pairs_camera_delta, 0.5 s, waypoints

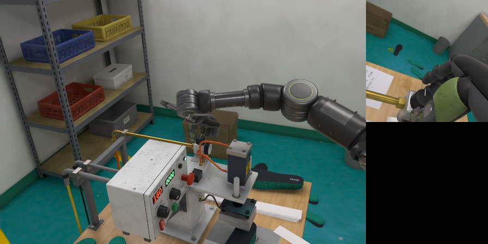R 56 44 1166, -9 80 60, 67 -39 63, 43, tips 16 20 114, 25 79 114, 6 80 114, -11 80 112, -28 81 98. Camera 1639, -6 -87 -48

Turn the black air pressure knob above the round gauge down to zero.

position x=+1 y=+8 z=+4 rotation rx=+0.0 ry=+0.0 rz=+0.1 grip=-22 thumb thumb_x=+0 thumb_y=+12 thumb_z=+0 index index_x=+0 index_y=-9 index_z=+0 middle middle_x=+1 middle_y=-6 middle_z=+0 ring ring_x=+0 ring_y=-13 ring_z=+0 little little_x=+0 little_y=-8 little_z=+1
